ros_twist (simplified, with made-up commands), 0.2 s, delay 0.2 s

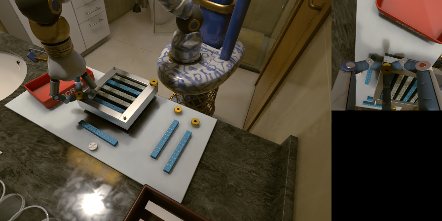R 584 -7 84, 1 0 -100, -100 4 -1, 21, tips 0 -19 132, 17 9 132, -16 9 133. Camera 722 414 481, -51 -39 -77, -65 76 4

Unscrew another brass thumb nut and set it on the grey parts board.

twist: {linear: {x: -0.001, y: 0.001, z: -0.004}, angular: {x: 0.00, y: 0.00, z: -0.22}}
gripper: {position: 0.006}
thumb: {thumb_x: 0.000, thumb_y: 0.000, thumb_z: 0.000}
index: {index_x: 0.008, index_y: 0.006, index_z: 0.007}
middle: {middle_x: -0.009, middle_y: 0.003, middle_z: 0.006}
